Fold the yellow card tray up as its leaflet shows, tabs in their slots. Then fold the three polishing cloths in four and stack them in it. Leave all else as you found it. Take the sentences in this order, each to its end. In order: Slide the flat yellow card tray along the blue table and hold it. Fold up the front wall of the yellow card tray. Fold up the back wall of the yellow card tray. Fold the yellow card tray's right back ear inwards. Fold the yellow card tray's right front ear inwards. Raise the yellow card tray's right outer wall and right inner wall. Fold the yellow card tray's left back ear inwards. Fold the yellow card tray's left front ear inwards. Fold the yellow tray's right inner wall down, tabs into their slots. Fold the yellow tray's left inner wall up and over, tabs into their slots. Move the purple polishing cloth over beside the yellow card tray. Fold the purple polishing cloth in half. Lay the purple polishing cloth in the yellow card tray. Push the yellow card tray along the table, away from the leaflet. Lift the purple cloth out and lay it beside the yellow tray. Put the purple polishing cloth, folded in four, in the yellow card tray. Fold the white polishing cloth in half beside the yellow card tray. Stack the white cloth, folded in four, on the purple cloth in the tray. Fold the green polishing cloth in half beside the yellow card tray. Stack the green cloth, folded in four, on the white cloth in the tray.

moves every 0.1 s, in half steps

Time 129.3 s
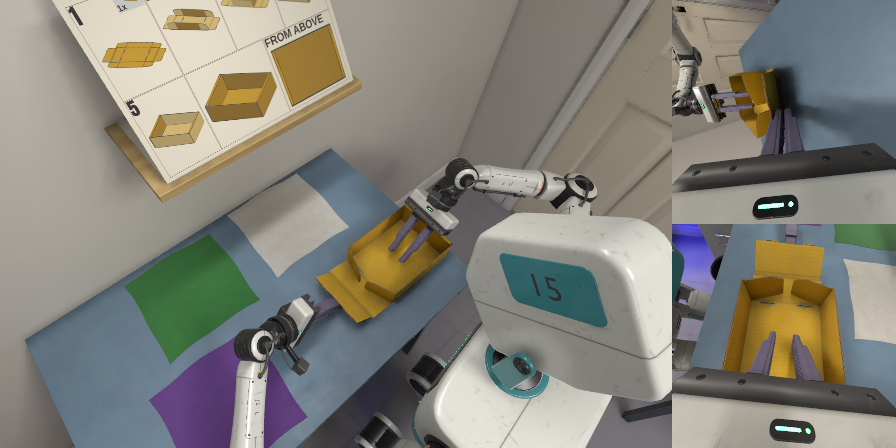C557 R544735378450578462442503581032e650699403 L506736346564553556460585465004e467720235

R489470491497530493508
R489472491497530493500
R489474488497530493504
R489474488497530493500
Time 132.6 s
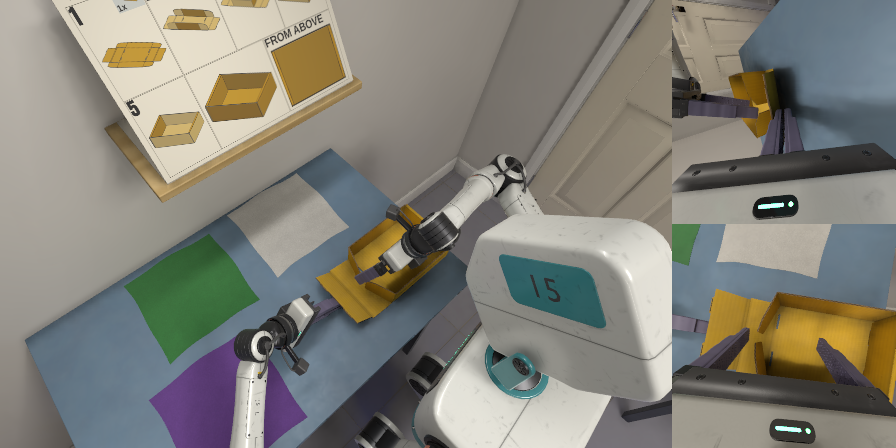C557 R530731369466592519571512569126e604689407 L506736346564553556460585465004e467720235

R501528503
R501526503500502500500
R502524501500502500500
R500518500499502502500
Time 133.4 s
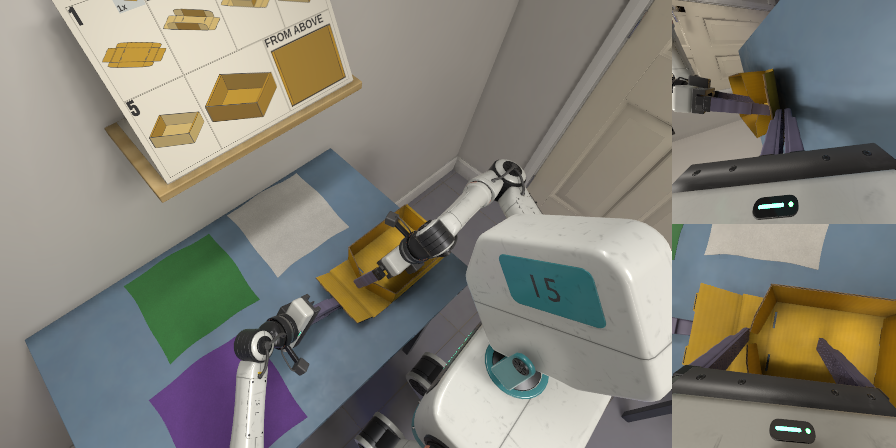C557 R530739369465592519573513567126e606693408 L506736346564553556460585465004e467720235

hold
hold
R498504499
R498508499
R500512500
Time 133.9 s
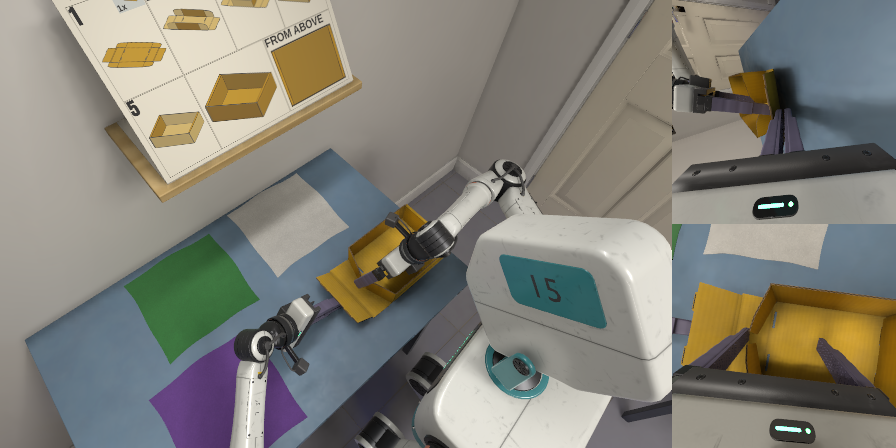C557 R530739370466592520573513567126e605693408 L506736346563553556460585465004e467720235

R500514500
R500514500
hold
hold
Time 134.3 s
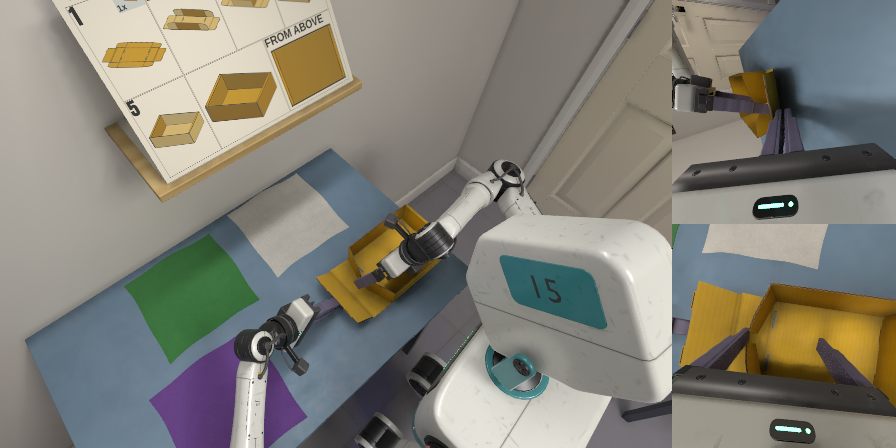C557 R530740370466592521573511568125e605693408 L506736346563553556460585465004e467720235

hold
R500514500496500502494
R502514501
R505514503496500502488
R504514505
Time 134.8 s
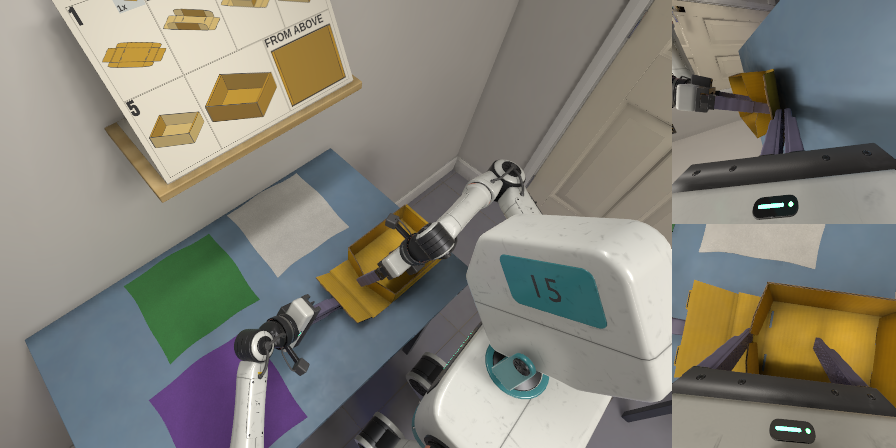C557 R531740370467592522573511567113e605693408 L506736346564553556460585465004e467720235

R503512502495500504492
R506512506
R505512503493500503493
R506514506
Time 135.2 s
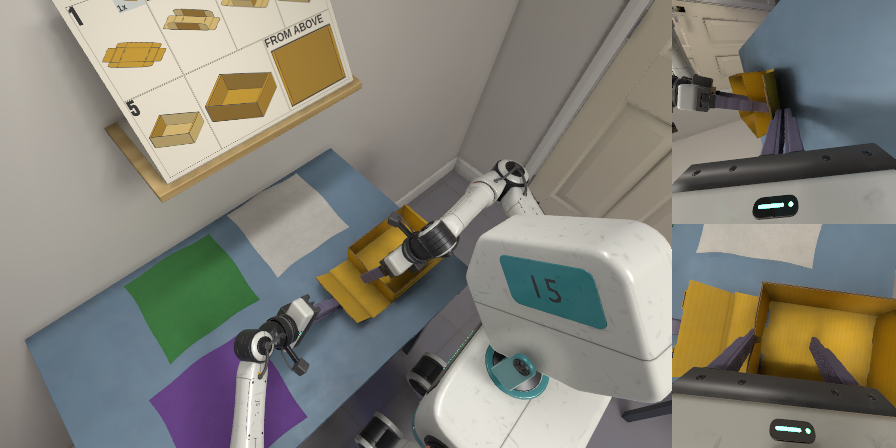C557 R532740371466592521573511567098e607693408 L506736345564553556460585465004e467720235

R505514503496498502494
R506514506
R504514505496500502494
R506514506
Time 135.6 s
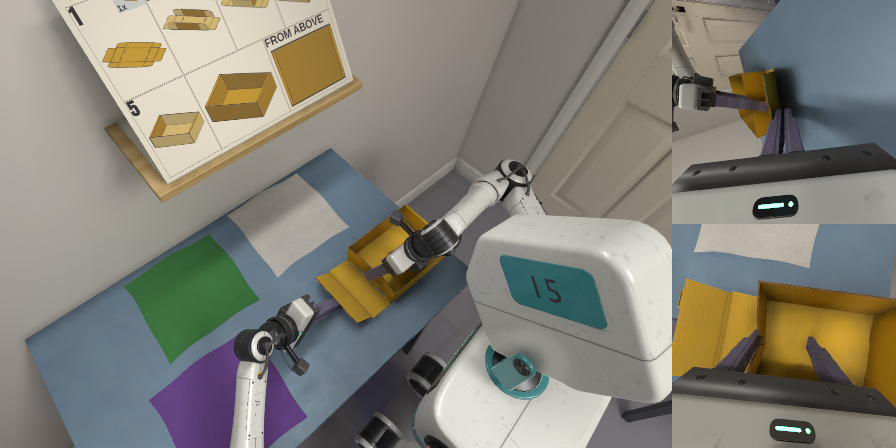C557 R533740372466592521573512567085e609694408 L506736345563553556460585465004e467720235

R505514503496500502497
R504514505
R503514502
R503514502496500500500
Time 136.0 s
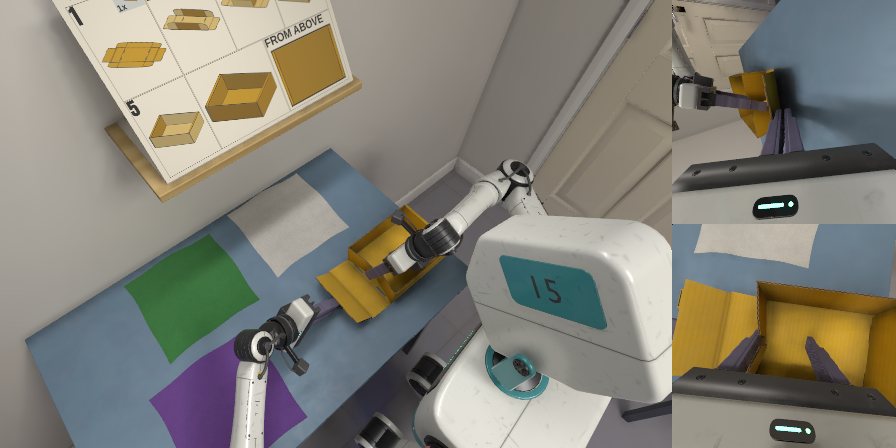C557 R533740373465591521573512567082e611694409 L506736345564553556460585465004e467720235

hold
hold
L501500503501500498507
R503516502 L504496505502500497500
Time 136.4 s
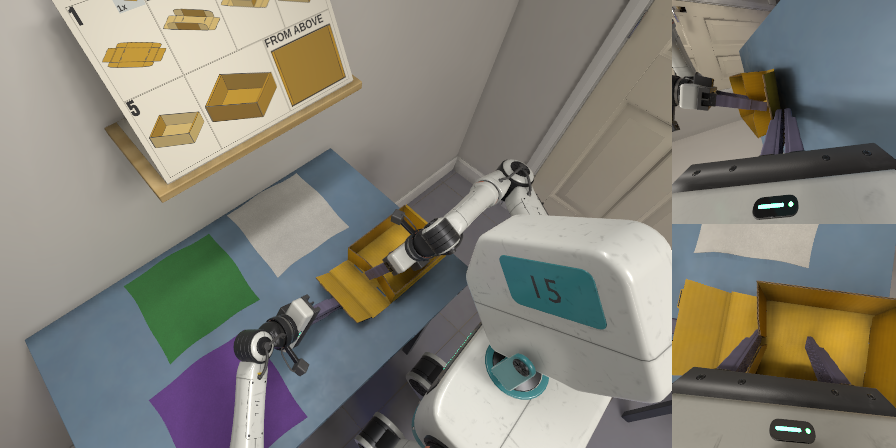C557 R533740373465592521573512567082e611694409 L506736346564552556461585465005e467720235

L506492509503502495524
L506490509505502496500
L506488506505500496500
L506488506504500493516
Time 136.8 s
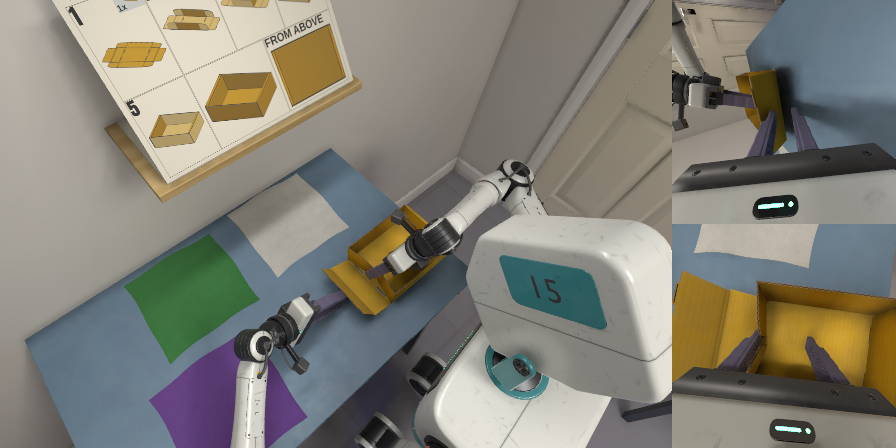C557 R533740373465591521573512567082e611694409 L507733347566548558463588469038e467721236

L506490506504500493500
L506490509503500495500
L508490510505500496500
L508490510505500496500
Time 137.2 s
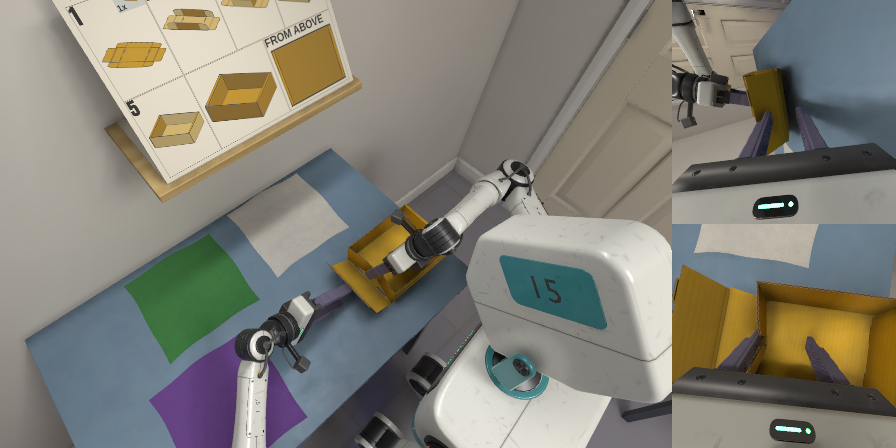C557 R533740373465591521573512567082e611694409 L509731348568544559467590472044e468722237

L507492507503500495512
L507494507503500495500
L507494507
L509494508501500498500
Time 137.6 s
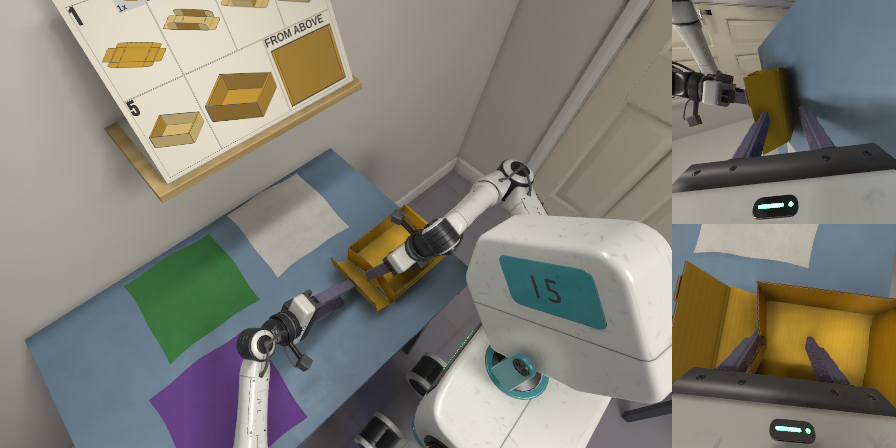C557 R533740373465591521573512567082e611694409 L511730350569541560469591473056e468723237

L511494509501500498508
L509496508501500498500
L508496510501500498500
L508496510
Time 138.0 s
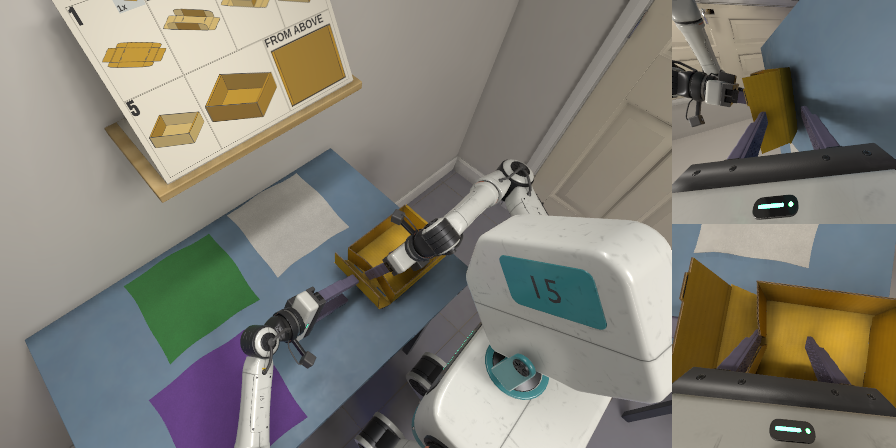C557 R533740373465591521573512567082e611694409 L513729351569539560470592474063e468724239

L508496510
L509498508501500498504
L508498510
L509498508
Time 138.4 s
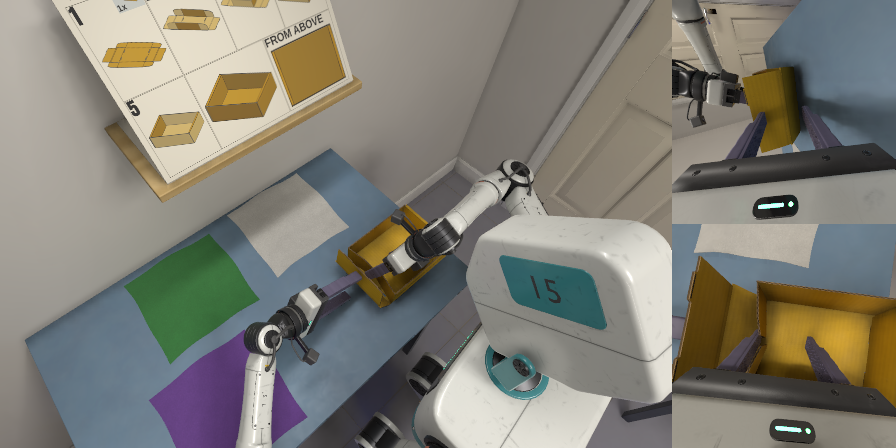C557 R533740373466591521573512567082e611694409 L514728353570539560471592475067e469724240

L509498508
L509498508500500500503
L508498510
L507500507
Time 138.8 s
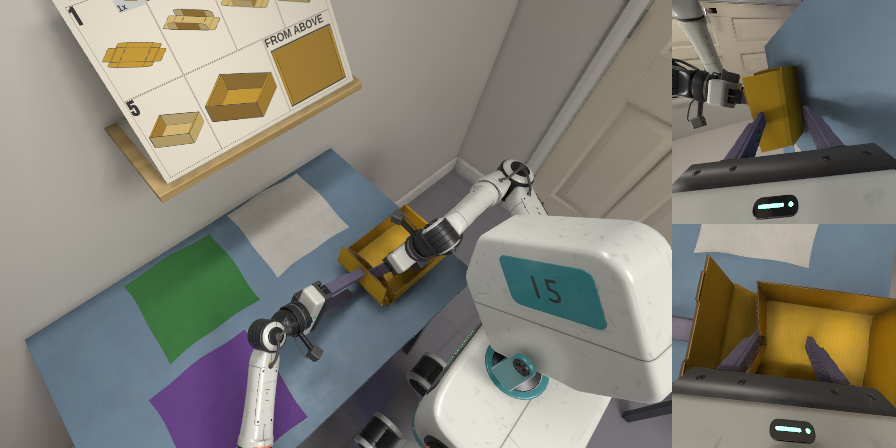C557 R533740373465591521573512567082e611694409 L516727354570538561471592475070e469724242

hold
hold
hold
R503514502493498500504
R506512502486492503500 L499502502500500500500
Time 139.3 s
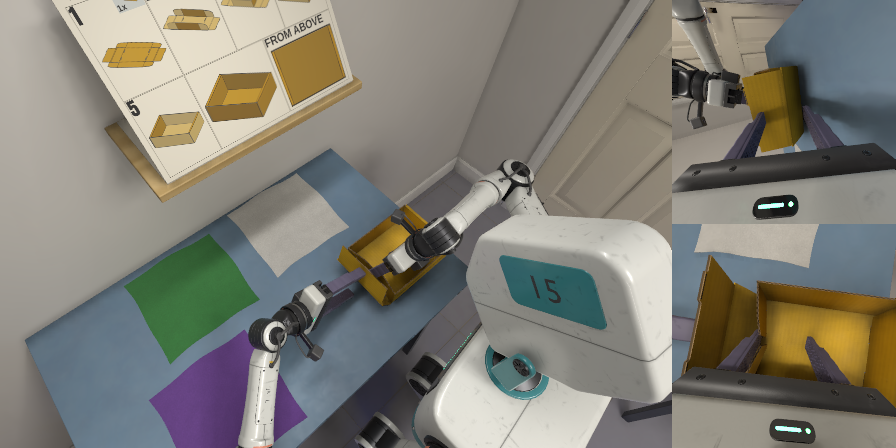C557 R533740373465592520572513568082e611694409 L516727354570538561471592475070e469725242

R506508502480490506507
R505508503477492507500
R502508504476492508504
R501508503474492507500
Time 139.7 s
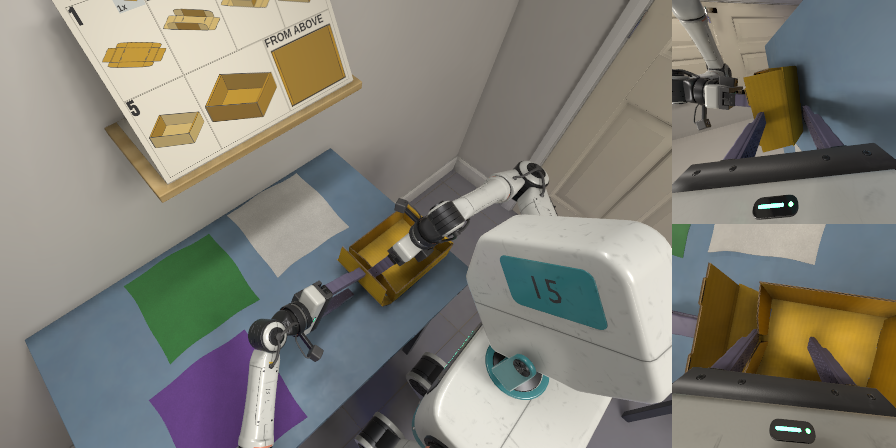C557 R534738372460592504567526569091e622696409 L516727354570538561471593475070e469725242

R502508504471494508503
R500508504471494508500
R501510506471496508500
R500510504472496506500 L501502503
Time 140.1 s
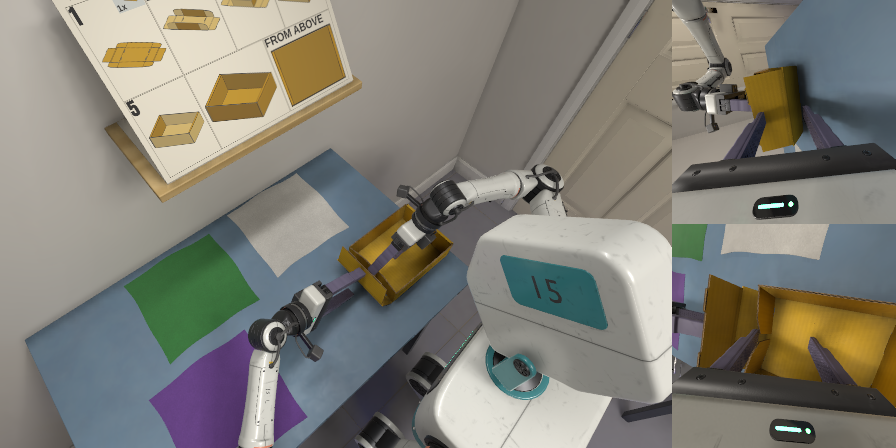C557 R535736373456588484563543565093e632698408 L516727354570538561471593475070e469725242

R500512504474496507497
R500512504474498507500
R500514504475498506490
R500516504478498505500
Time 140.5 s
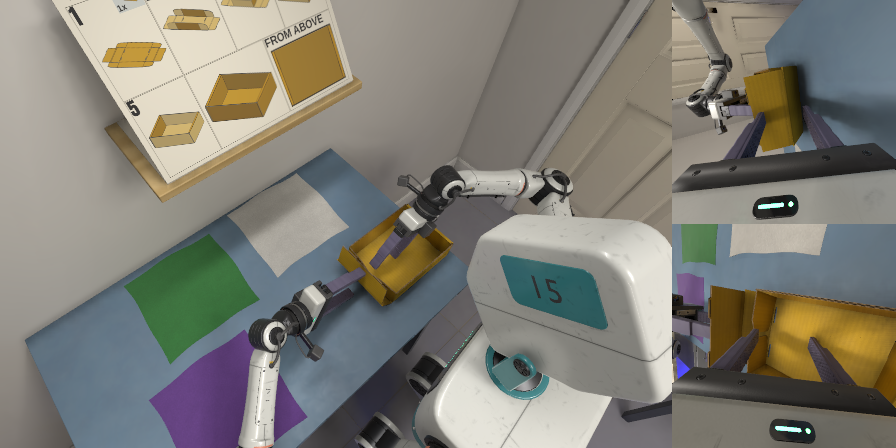C557 R535735374454583468560556557092e637700407 L516727355570538561471593475070e469725242

R501518506481500504483
R501514503483500504500
R501514503486500503493
R502516504
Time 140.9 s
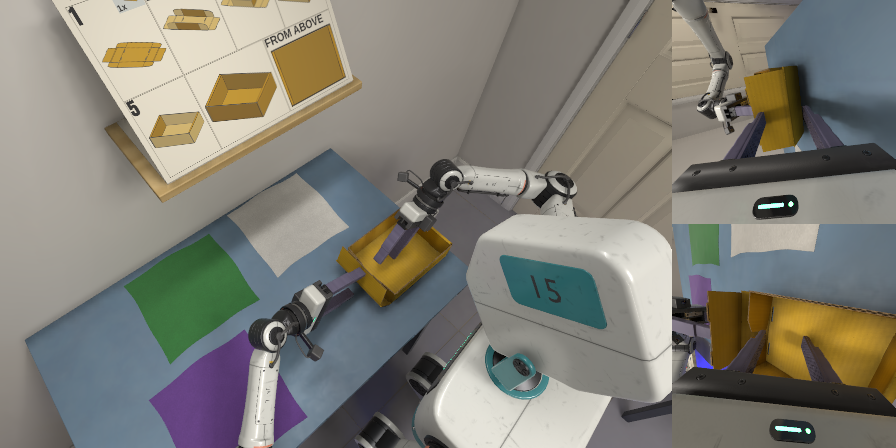C557 R536736376453578459559563551066e640701406 L516727355570538561471592475070e469725242

R503516502496500502493
R504516505
R505516503500500500494
R506518506
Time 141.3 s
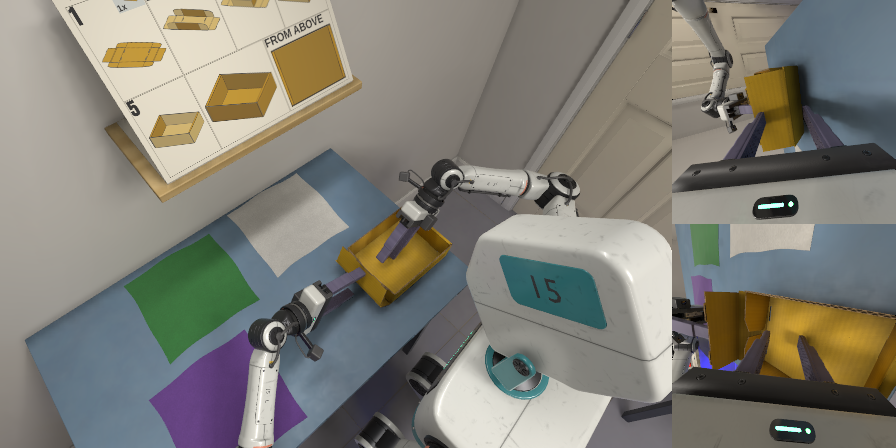C557 R537737376452577458559564550051e642701406 L516727355570538561471593475070e469725242

R505516503500500500493
R507518507
R507516504500500500493
R507516507
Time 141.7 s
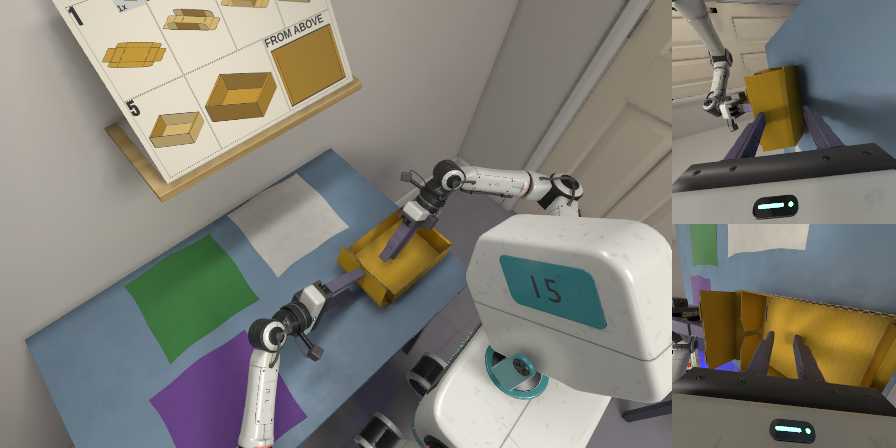C557 R538738377451577458558564550035e644701405 L516727355570538561471593475070e469725242

R507514504499498497494
R507518507
R507516504501500498493
R507518507
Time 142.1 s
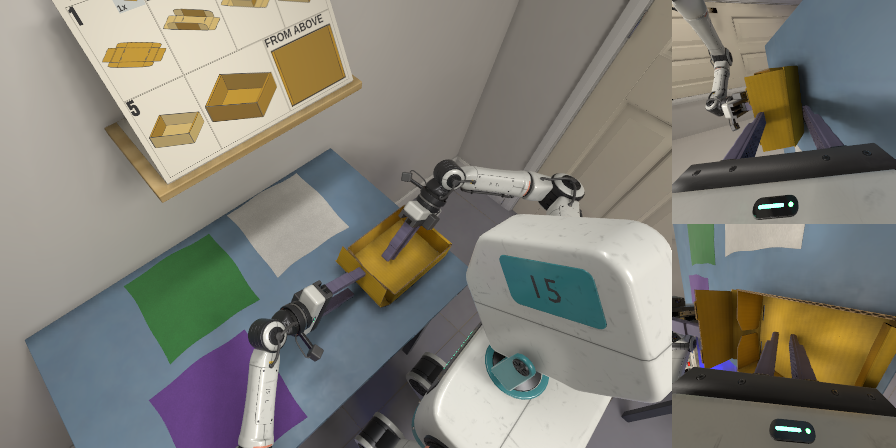C557 R539739378452577457558564550020e645702405 L516727355570538561471593475070e469725242

R507516504501500498494
R509516508
R508516505499500497495
R509518508
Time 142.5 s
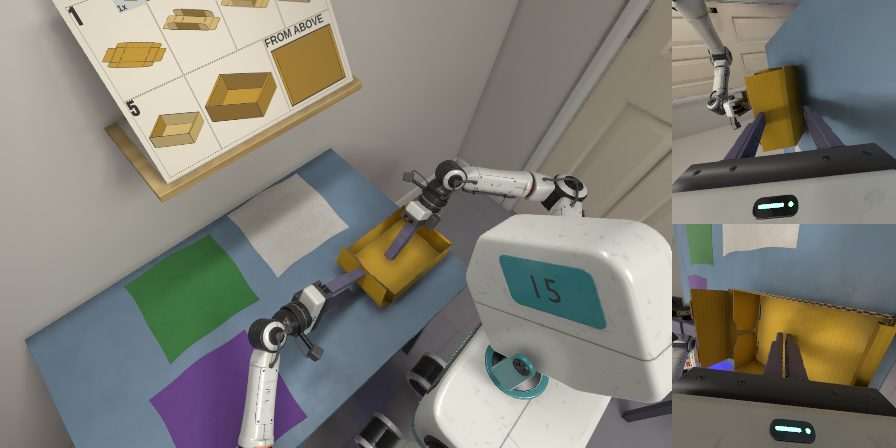C557 R540740379452576457558565550005e646702404 L516727355570538561471593475070e469725242

R508516505
R510518506
R508518505502500497500
R507518504
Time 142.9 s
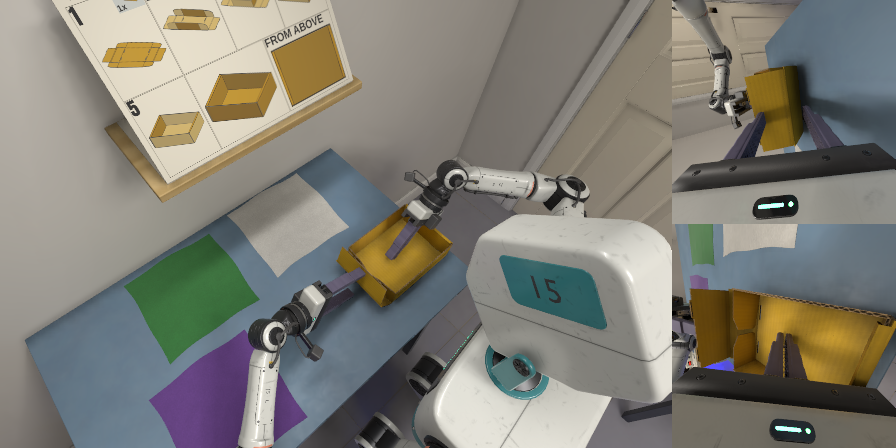C557 R540741380451576457557565550004e647701404 L516727354570538561471593475070e469725242

hold
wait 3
L503500502
L506500506
L509500508
